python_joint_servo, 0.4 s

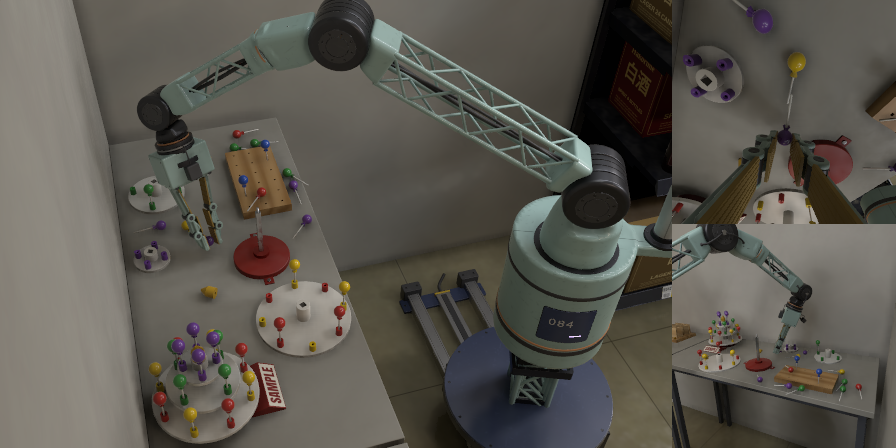R joints 93 56 69 16 74 34, 64 -879 59, 28 28 -92, -71 70 0, 23. Torso joints 50. Base. Camera 1372 -430 1397, -72 -7 -69, -11 99 0
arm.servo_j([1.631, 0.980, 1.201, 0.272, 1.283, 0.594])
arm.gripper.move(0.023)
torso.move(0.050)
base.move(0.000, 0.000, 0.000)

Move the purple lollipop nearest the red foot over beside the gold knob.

arm.servo_j([1.582, 0.996, 1.216, 0.385, 1.224, 0.756])
arm.gripper.move(0.000)
